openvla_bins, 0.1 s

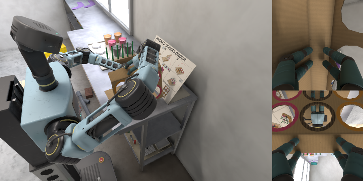R 0 -124 888, -27 23 94, -89 32 -33, 84, tips 19 -50 131, 19 51 131, -19 50 131, -19 -50 131. L 16 74 1036, 37 92 -12, 27 -23 -94, 23, tips 19 20 131, 19 -19 131, -19 -19 131, -19 20 131. Base. Camera 1698, 1 -71 -70

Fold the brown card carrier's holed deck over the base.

137 141 117 132 127 130 190 128 128 128 128 128 128 128 128 128 128 128 128 128 128 128 128 128 128 80 128 128 128 128 128 128 128 128 128 128 128 128 128 128 128
